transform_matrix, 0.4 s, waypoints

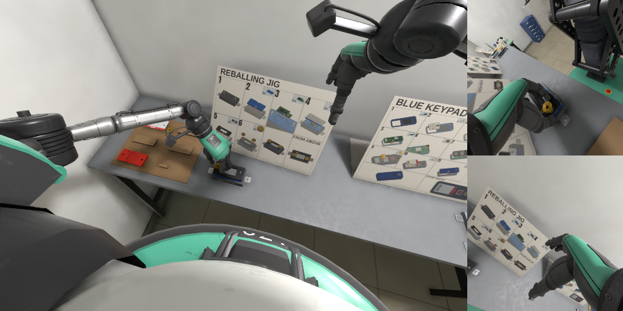R 419 -100 391, 0 0 -100, 100 0 0, 96, tips 15 -12 123, 21 106 124, 4 106 125, -13 107 122, -28 104 102. L 383 160 57, -1 1 -100, 36 93 1, 33, tips 15 -23 124, 24 -71 126, 6 -71 125, -10 -41 64, -22 -40 58. Base. Camera 68 18 666, 51 13 -85, 25 -97 0
right matrix: 0.000 1.000 -0.001 0.419 1.000 0.000 0.000 -0.100 0.000 -0.001 -1.000 0.391; gripper: 0.096; thumb: 0.015 -0.012 0.123; index: 0.021 0.106 0.124; middle: 0.004 0.106 0.125; ring: -0.013 0.107 0.122; little: -0.028 0.104 0.102
left matrix: -0.933 0.360 -0.006 0.383 0.360 0.933 0.013 0.160 0.010 0.010 -1.000 0.057; gripper: 0.033; thumb: 0.015 -0.023 0.124; index: 0.024 -0.071 0.126; middle: 0.006 -0.071 0.125; ring: -0.010 -0.041 0.064; little: -0.022 -0.040 0.058
base: 0.000 0.000 0.000

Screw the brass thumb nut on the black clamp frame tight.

right matrix: 0.001 1.000 0.000 0.418 1.000 -0.001 0.000 -0.100 0.000 0.000 -1.000 0.392
left matrix: -0.919 -0.395 -0.003 0.381 -0.395 0.919 0.012 0.161 -0.002 0.013 -1.000 0.055; gripper: 0.034; middle: 0.006 -0.072 0.125; ring: -0.010 -0.040 0.066; little: -0.022 -0.040 0.059
